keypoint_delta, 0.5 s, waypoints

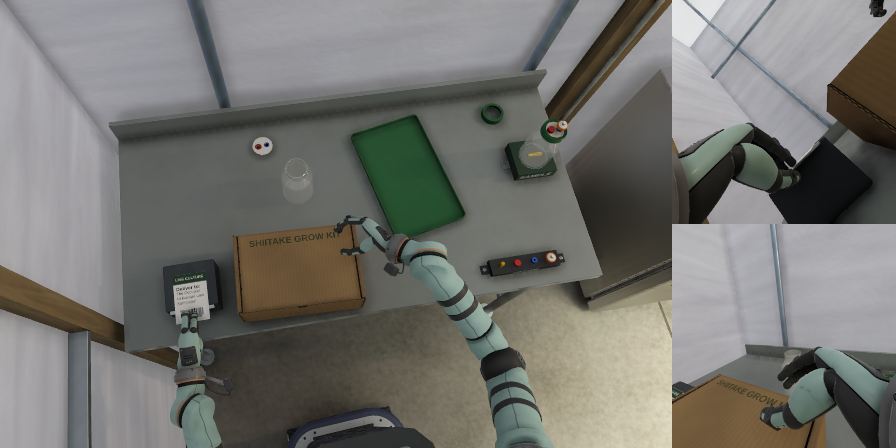R 56 1112 373, -81 57 -11, -25 -18 95, 37, tips 13 15 105, 17 65 105, 4 63 106. L -279 1205 211, -14 60 79, 11 80 -59, 5, tips 13 -31 105, 18 -48 106, 4 -48 105. Base. Camera 1283, 3 94 35, 100 -4 0

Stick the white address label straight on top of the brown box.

R500500500495496519505503482t500512499i500487499m500489499 L500500500500497503501505497t501491497i499506498m500503499 B500500500
